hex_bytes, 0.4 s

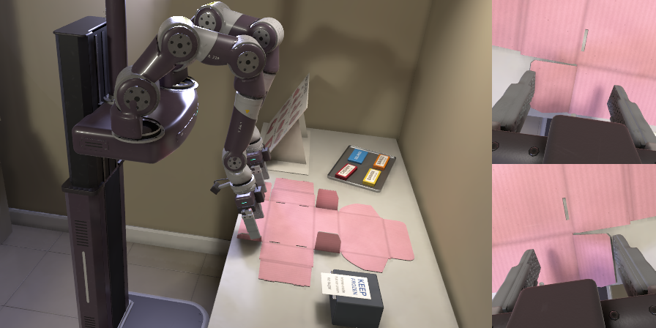R 94 804 1168, 35 94 -1, -13 4 -99, 86. L 121 802 1408, 34 94 -8, -13 -4 -99, 85. Base. Camera 1667, 4 46 89, 100 -8 0

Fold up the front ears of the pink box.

7C791D88B84C80081F18D7CB6E688A7B77FA7E319D800800800
